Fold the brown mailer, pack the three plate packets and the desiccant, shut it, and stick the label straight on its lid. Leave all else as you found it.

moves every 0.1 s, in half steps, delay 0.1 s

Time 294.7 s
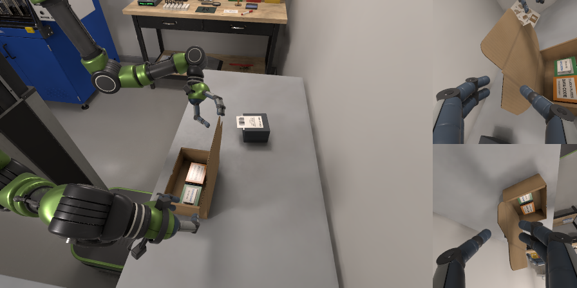C548 R477628307532578553416499554045t500468646i512531646m488531646e370616319 L496631397550531419430570483050t500534646i512467647m488467647e395615437

R502496500 L531486532486480514500
R500496500 L517490520
L507494509497494504500
hold
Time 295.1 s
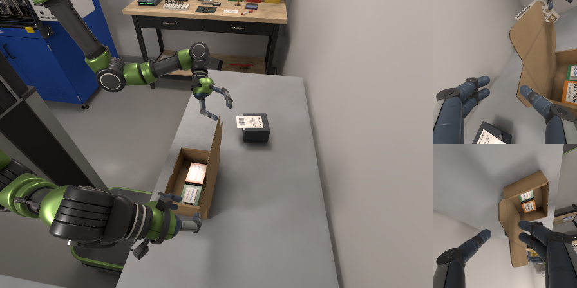C548 R478627308534577554416499554045t500468646i512531646m488531646e371616319 L502629403557529423427561469050t500534646i512467647m488467647e398614438

hold
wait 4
L496498499
hold
hold
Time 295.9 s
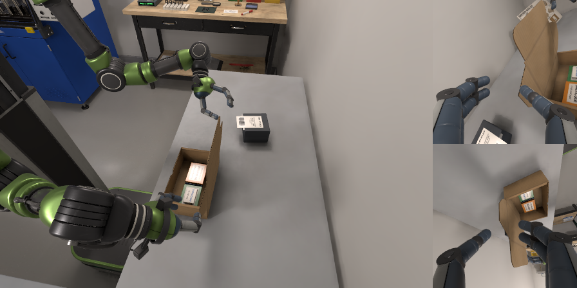C548 R478627307534577554416499554045t500468646i512531646m488531646e371616319 L502629403558529424427560468050t500534646i512467647m488467647e398614438

hold
L496500488
L495500474
L492500453498500500500
L487500435
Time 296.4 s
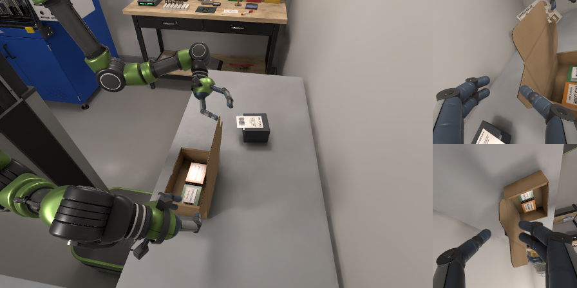C548 R478627308534577554416499554045t500468646i512531646m488531646e371616319 L502629402558529424427560468050t500534646i512467647m488467647e398614438

L486500423
L485500419500502498500
L488500427501506492500
L491498437502514486500
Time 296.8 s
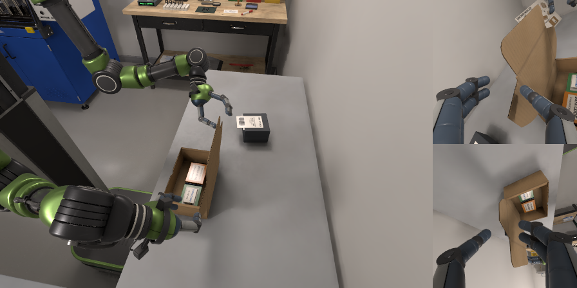C548 R478627307534577554416499554045t500468646i512531646m488531646e371616319 L501629391558529424427560467050t500534646i512467647m488467647e396615436

L494496452505522477500
L497494466506528471500
L499494478504530467500
L502494488503532465500
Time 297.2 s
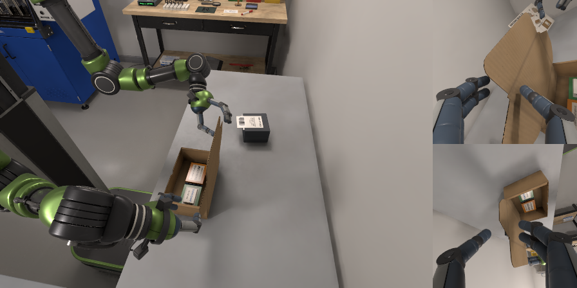C548 R478627307534577554416499554045t500468646i512531646m488531646e371616319 L500629382553525419431568475050t500534646i512467647m488467647e397615434

L501494492503530463500
L499494496507528463500
L495494495513524462500
L491492495519518461500
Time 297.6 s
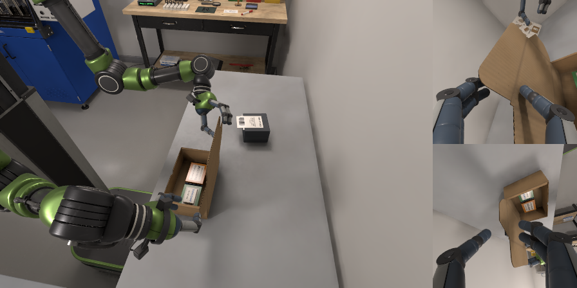C548 R478627307534577554416499554045t500468646i512531646m488531646e371616319 L500628379543517411442581488050t500534646i512467647m488467647e400614434

L487492494523514461500
L485492492527510460500
L483494492527510460500
L483494490529508460500
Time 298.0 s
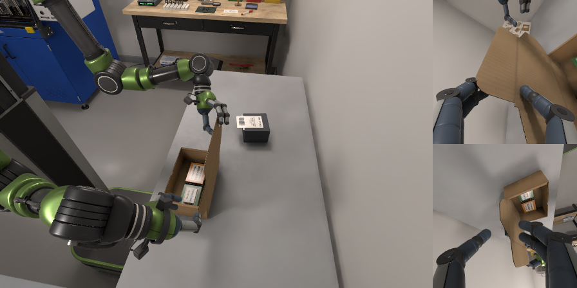C548 R478627307534577554416499554045t500468646i512531646m488531646e371616319 L498627379538519409460592502050t500534646i512466647m488467647e399614433

L483496492529508460500i500502500
L483498492529508458500t500499500
L483500492529508458500t500498500
L485502492529508458500i500504500
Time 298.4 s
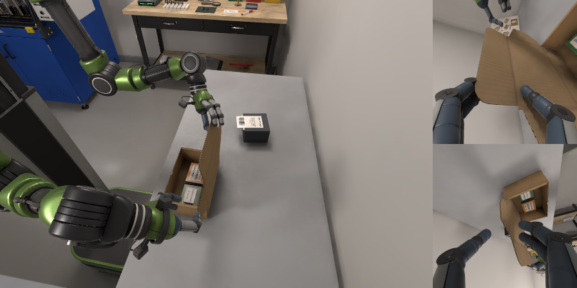C548 R478627307534577554416499554045t500468646i512531646m488531646e371616319 L496626377538524411481596518052t500535646i512465647m488467647e394615433

L485502492529506458500i500505499
L485504492529504458500
L483506490529504458500t500498500i500506499
L483506490530504456500
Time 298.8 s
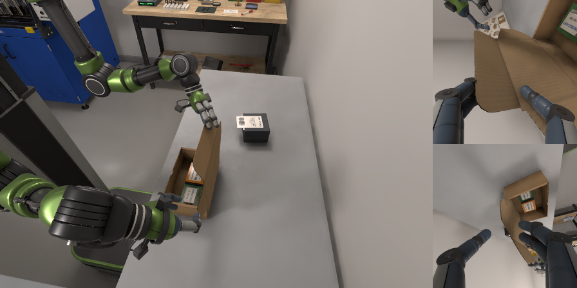C548 R478627307534577554416499554045t500468646i512531646m488531646e371616319 L493627376541530414503594533051t500534646i512465647m488467647e388616433

L483508492530504456500i500506499
L483510492528502456500
L485512494526500456500t500499499
L485514492526500456500i500506500
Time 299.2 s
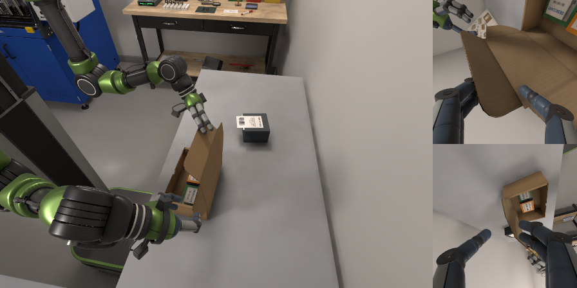C548 R478627307534577554416499554045t500468646i512531646m488531646e371616319 L491628375546533418524585547049t500533646i512466646m488467647e381617433

L485516492526498454500t500501500i500506500
L485516492526498454500
L485518494524498454500i500506500
L487518494523498459500
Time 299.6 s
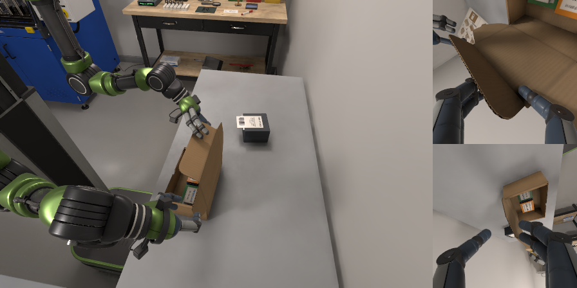C548 R478627308534577554416499554045t500468646i512531646m488531646e371616319 L489630374554533423541570558047t500532645i512467646m488467647e372617436

L489516493518498467500t500502500
L491514493513500476500t500502500i500503500
Lt500502500
Li500501501
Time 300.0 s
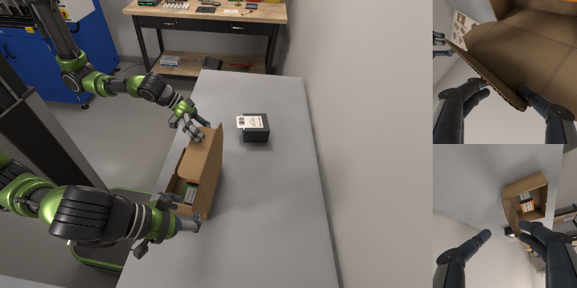C548 R478627308534577554416499554045t500468646i512531646m488531646e371616319 L488631374561529426553554565047t500533645i512471646m488467647e367617438

L498506498502500498500t500502501i500500501
Li500499501
Li500499500
Li500498500
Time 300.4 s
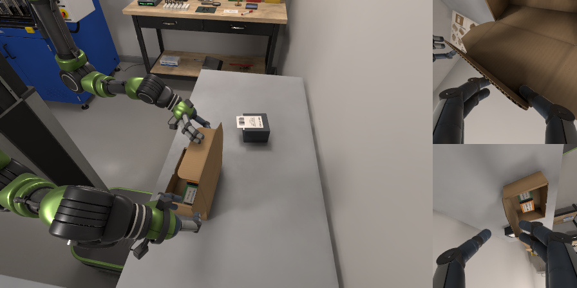C548 R478627308534577554416499554045t500468646i512531646m488531646e371616319 L488632373562528427555551566048t500534646i512470647m488467647e366617439

hold
Li500498500
hold
hold
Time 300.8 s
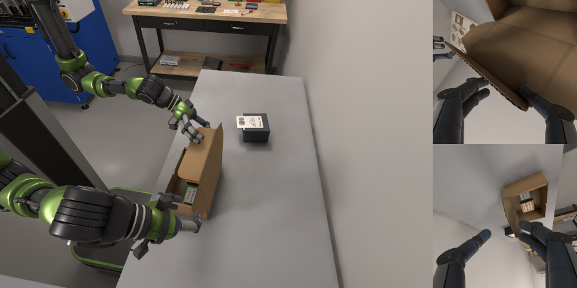C548 R478627307534577554416499554045t500468646i512531646m488531646e371616319 L488632373562528427555551566049t500534646i512468647m488467647e366617439

hold
L500504500500500502500
L502502500495500511500
L504498501491500519500
L508494503486500530500
